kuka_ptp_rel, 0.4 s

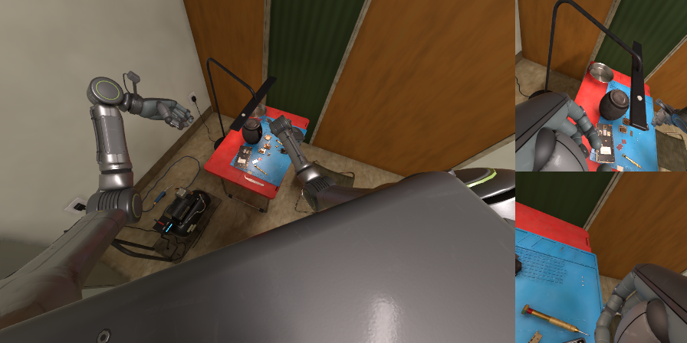R joints 24 10 80 -26 -94 75, 654 -403 56, 0 0 -100, 27 -96 0, 0, tips 21 47 127, 23 60 128, 8 54 74, -12 51 67, -26 50 60. L joints 44 10 85 58 -102 35, 663 51 341, -54 -60 -60, -84 38 38, 11, tips 21 -35 128, 21 -76 130, 8 -51 88, -12 -48 78, -26 -46 71. Torso joints 531. Camera 120 -23 804, 49 -18 -85, -33 -94 0

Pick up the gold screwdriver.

R: PTP_REL {A1 1.53, A2 -0.02, A3 -3.21, A4 1.30, A5 4.85, A6 -0.79}
R: GRIP(3.4)
R: SET_thumb({thumb_x -0.7, thumb_y -15.5, thumb_z 4.0})
R: SET_index({index_x -2.4, index_y 19.8, index_z 4.5})
R: SET_middle({middle_x 0.0, middle_y -1.8, middle_z 10.4})
R: SET_ring({ring_x 0.3, ring_y -3.6, ring_z 7.0})
R: SET_little({little_x 0.1, little_y -2.3, little_z 6.9})
L: GRIP(10.5)
